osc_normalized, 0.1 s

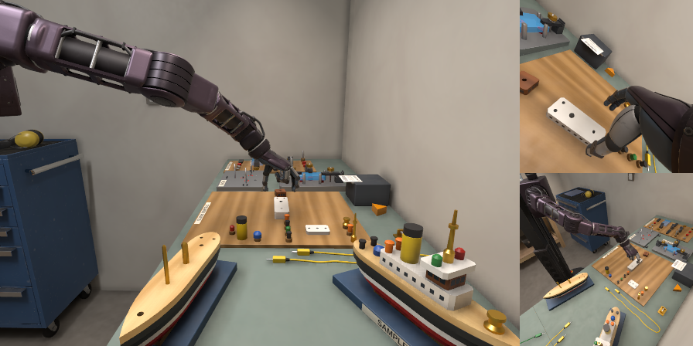R 586 -432 91, 5 1 -100, 57 -82 2, 69, tips 13 -1 104, 20 80 105, 5 80 105, -8 34 56, -18 33 49. Base. Camera -114 -889 357, 77 58 -26, 60 -80 -1

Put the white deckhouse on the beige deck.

[-0.002, -0.013, -0.005, 0.000, 0.000, 0.000, -0.71, 0.000, 0.000, 0.000, 0.000, 0.000, 0.000, 0.000, 0.000, 0.000, 0.000, 0.000, 0.000, 0.000, 0.000, 0.000, -0.001, -0.007, 0.000]
